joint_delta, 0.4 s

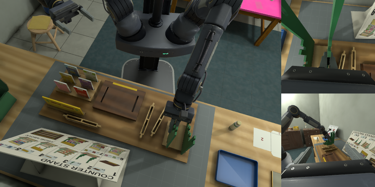R joints -35 -37 -75 117 36 73 64, 301 -339 311, 62 78 -7, 79 -61 10, 110. L joints -19 49 -9 79 -25 26 14, 660 64 103, 51 -14 -85, -27 -96 0, 6. Torso joints 475. Base. Camera 914 -93 874, -48 2 -88, -4 100 5

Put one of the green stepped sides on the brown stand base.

L395487460529494516584495 B500500500
